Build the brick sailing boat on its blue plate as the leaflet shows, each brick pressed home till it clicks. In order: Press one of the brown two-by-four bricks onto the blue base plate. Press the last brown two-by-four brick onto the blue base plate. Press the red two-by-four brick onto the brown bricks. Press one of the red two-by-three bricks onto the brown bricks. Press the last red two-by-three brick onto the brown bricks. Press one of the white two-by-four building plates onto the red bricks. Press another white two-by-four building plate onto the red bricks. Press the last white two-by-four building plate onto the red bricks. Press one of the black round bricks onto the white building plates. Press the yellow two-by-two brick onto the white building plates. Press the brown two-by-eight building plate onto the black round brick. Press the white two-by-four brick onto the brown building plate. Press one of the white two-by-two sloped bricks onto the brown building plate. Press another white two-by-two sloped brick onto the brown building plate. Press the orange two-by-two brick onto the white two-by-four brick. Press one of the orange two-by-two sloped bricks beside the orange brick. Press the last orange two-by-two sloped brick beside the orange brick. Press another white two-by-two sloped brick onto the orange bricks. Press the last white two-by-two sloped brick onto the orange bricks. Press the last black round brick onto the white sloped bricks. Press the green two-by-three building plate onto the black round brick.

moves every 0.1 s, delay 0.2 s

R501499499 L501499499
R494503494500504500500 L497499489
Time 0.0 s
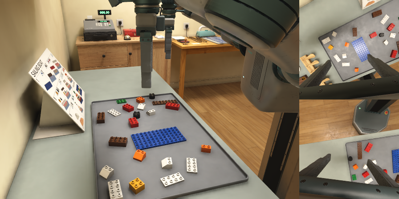C524 R523564521500600500495500400128e562512595 L498551400500600500504500600128e533499323

R484510485500509500500 L490498474
R472517476500515500500 L482497456
R464522468500519500460 L476497443
R460524465500521500460 L473497437e517514475
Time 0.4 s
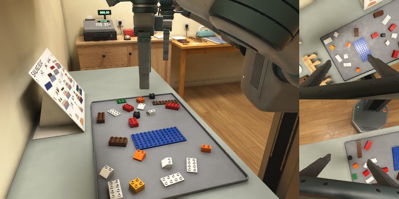C524 R520566519500600500489500401128e560512593 L496551395500600500505500600128e534500321

R459525464500522501460 L473499436e516513478
R459525465500522501460 L477501444
R459525465500523501480e463502463 L482504455499500501500
R459525465500523501500 L489505471
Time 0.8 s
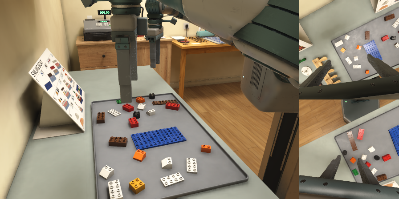C524 R506575507501600500465501406048e547512584 L486551374501600501505499600128e540505313

R458525465500523501500
R459525465500522501500 L499501496
R459525466499522501500
R459525466499522502500
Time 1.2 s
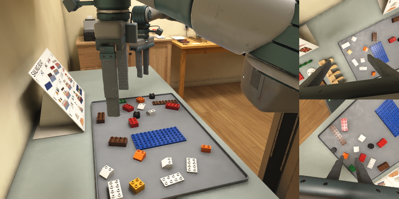C524 R491584495501600501441501420039e534513571 L482552364500600500505500600128e542508309

R458524466499522502500
R458525466500522502500e473512453
R458525465500523501500
R459525465500523501500
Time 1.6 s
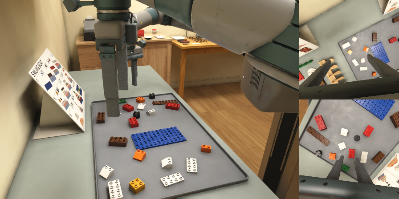C524 R476593484501600500422501438039e523518557 L482552364500600500505500600128e542508309

R458524465500523501500
R459525466500522501500
R459524466500522502500
R463522470499520502500
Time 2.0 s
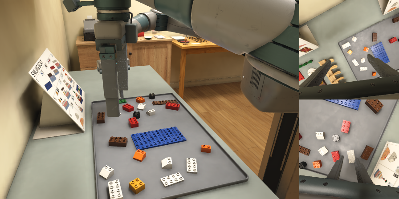C524 R461602472501600501408501461039e514523540 L482552364500600500504500600128e542508309

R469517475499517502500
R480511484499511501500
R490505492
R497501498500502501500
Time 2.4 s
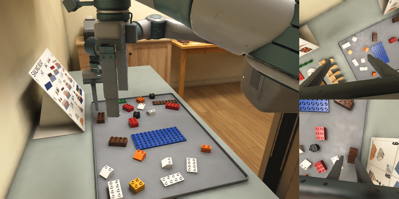C524 R448610461501600500401501485039e508531520 L482553364500600500504500600128e542508309

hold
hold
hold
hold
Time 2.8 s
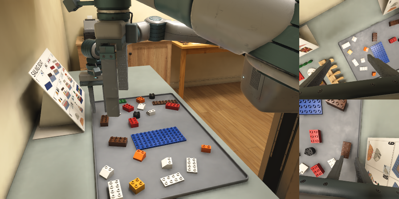C524 R447611460500600500401500486039e508531518 L482552364500600500505500600128e542508309

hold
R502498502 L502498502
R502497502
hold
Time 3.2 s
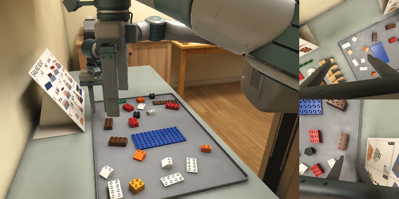C524 R447611460500600500401500486039e508531518 L482552364500600500504500600128e542508309

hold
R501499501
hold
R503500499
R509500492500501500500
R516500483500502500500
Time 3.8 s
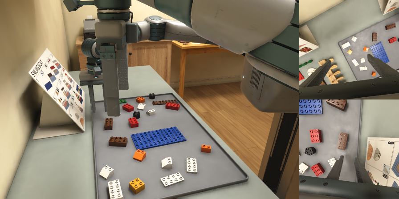C524 R447610460500600500401500486039e508531519 L482552364500600500505500600128e542508309

R523499474500503500500
R526499471500504500504
R523499475
R518500482499503500500
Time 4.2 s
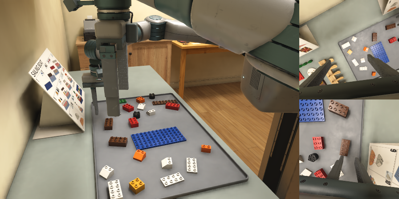C524 R452610454500600500401500489040e508530517 L482552364500600500505500600128e542508309

R511500490
hold
R502499499500500500500
hold
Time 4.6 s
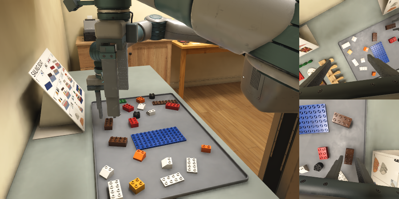C524 R457611448500600500400500492043e508530515 L482552364500600500505500600128e542508309

hold
hold
hold
R501509502
R501519502
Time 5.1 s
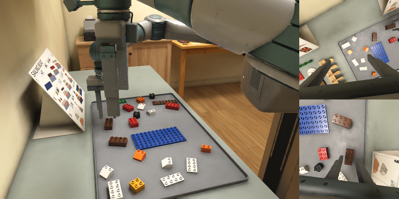C524 R457611447500600500400500492043e508530515 L482552364500600500505500600128e542508309

R502525502
R501521501 L501498501
R501513501
hold
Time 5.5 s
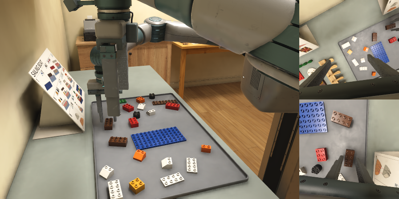C524 R457616448500600500400500492043e508533515 L482552364500600500505500600128e542508309

hold
R501499501500500500460
R501499501500500500460
R501499501500500500466
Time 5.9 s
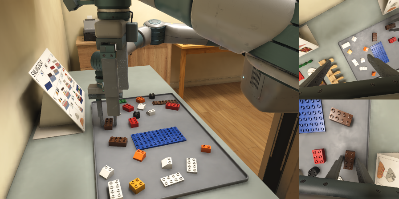C524 R457619448500600500400500492043e508535515 L482552364500600500505500600128e542508309

hold
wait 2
R509486497499506500500e501488500
R518475491499514500500e502479500
R532470483500527500500e503473498
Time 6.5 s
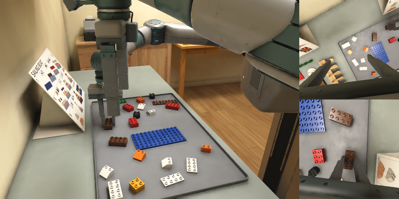C524 R457619448500600500400500492030e508535514 L482552364500600500505500600128e542508309

R545477476500538500500e502478494
R552487472500545500500
R554493471500547499500
R554498471500548499500
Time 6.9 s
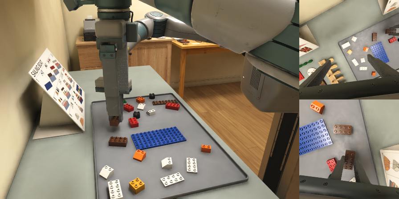C524 R468611441499600500403499525030e508526515 L482552364500600500505500600128e542508309

R554501471499548499500
R554504471499548500500
R552507472499546499500e503488474
R543511478500537499500e502494475
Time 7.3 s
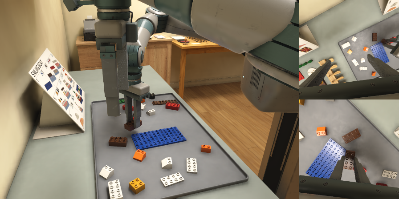C524 R486610430499600500432499573030e509520510 L482552364500600500505500600128e542508309

R530514485500526499500
R516511493500514500500
hold
hold
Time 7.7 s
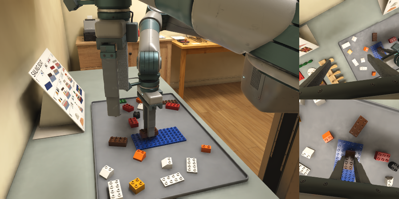C524 R500615422500600500469500595030e510518501 L482552364500600500505500600128e542508309

hold
hold
R500503500
R499506499
R501505500
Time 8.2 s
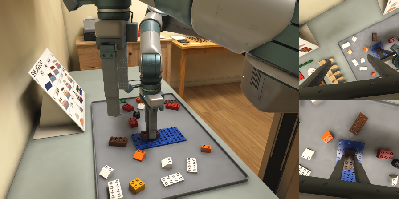C524 R501616422500600500470500596030e510518501 L482552364500600500505500600128e542508309

R503501501
R501499502
R499499503
R499499500
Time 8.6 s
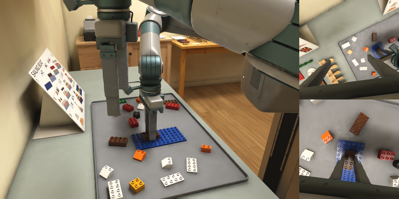C524 R501617422500600500470500596030e510519501 L482552364500600500505500600128e542508309

R501499498
R502500498
R502502501
R501507502
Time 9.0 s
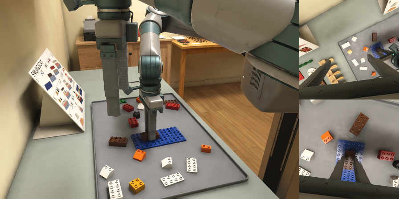C524 R500617422500600500470500595030e510519500 L482552364500600500505500600128e542508309

R501512502
R501514502
R501513502500500499500 L500500501
hold
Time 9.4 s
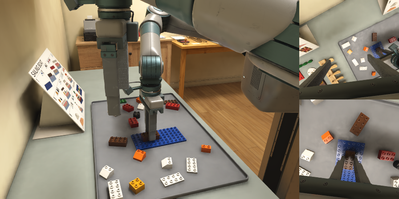C524 R500618422499600500470500595031e509520500 L482552364500600500505500600128e542508309

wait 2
R501505502
R501500502500500500513
R501499502
hold
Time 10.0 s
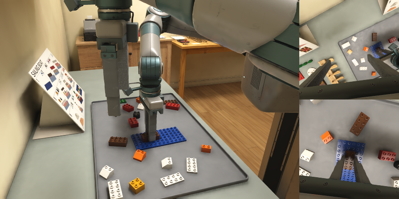C524 R500618422500600500470500595030e509520500 L482552364500600500504500600128e542508309

hold
R502495501
R499485500500501500500
R494473499500503500500
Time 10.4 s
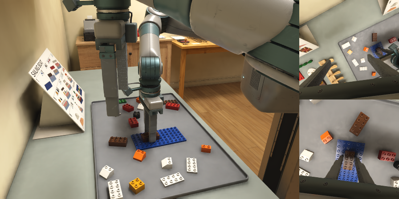C524 R500618422500600500470500595043e509520501 L482552364500600500505500600128e542508309

R480469497500509500500
R468472494500514500500
R458482492500518500500
R454491490500520500500
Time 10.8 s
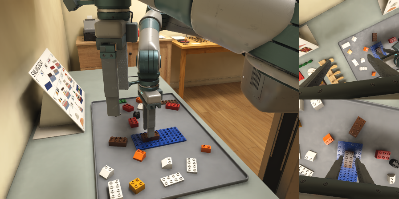C524 R498611421500600500474500597043e510516501 L482552364500600500505500600128e542508309

R453500491500520500500
R455505491500519500500
R463508493500516501500
R472510495500512501500
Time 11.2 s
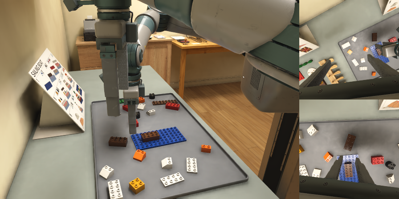C524 R482607418501600500496500600043e510518496 L482552364500600500504500600128e542508309

R485508497
R493504500499503501500
R499500500
hold
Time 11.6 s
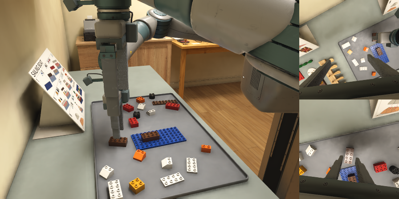C524 R471610416501600500513499599043e510523489 L482552364500600500505500600128e542508309

hold
hold
hold
R502510501
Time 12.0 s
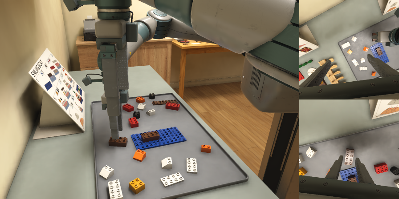C524 R471610416500600500513500599043e510523490 L482552364500600500505500600128e542508309

R502520501500499500500
R502525501
R501522501
R501512501
R502505501500500501500
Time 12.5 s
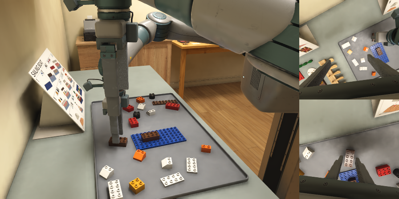C524 R471617416501600500512500599043e509528489 L482552364500600500504500600128e542508309

R501500501
R501499501500500501460
R501499501500500500460
R501499501500500500469
